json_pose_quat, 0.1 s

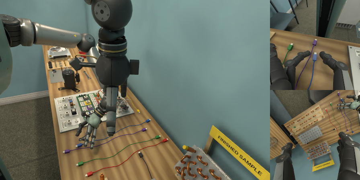R 541 -148 522, 0 0 -100, 0 100 0, 126, tips 0 -75 145, 23 74 147, 0 74 147, -23 74 147. L 327 180 72, -61 -47 -63, -57 82 -7, 25, tips 0 22 145, 23 -103 129, 0 -20 146, -23 -101 130. Base. Camera 573 -517 807, 4 85 -53, 100 -2 5
{"right": {"position": [0.541, -0.148, 0.522], "rotation": [0.001, 0.000, -1.000, 0.000], "gripper": 0.126, "thumb": [0.000, -0.075, 0.145], "index": [0.023, 0.074, 0.147], "middle": [0.000, 0.074, 0.147], "ring": [-0.023, 0.074, 0.147]}, "left": {"position": [0.327, 0.180, 0.072], "rotation": [0.398, 0.255, -0.867, 0.155], "gripper": 0.025, "thumb": [0.000, 0.022, 0.145], "index": [0.023, -0.103, 0.129], "middle": [0.000, -0.020, 0.146], "ring": [-0.023, -0.101, 0.130]}, "base": [0.000, 0.000, 0.000]}

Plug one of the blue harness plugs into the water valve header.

{"right": {"position": [0.540, -0.147, 0.522]}, "left": {"position": [0.326, 0.180, 0.066], "index": [0.023, -0.103, 0.128], "middle": [0.000, -0.020, 0.147], "ring": [-0.023, -0.103, 0.129]}}
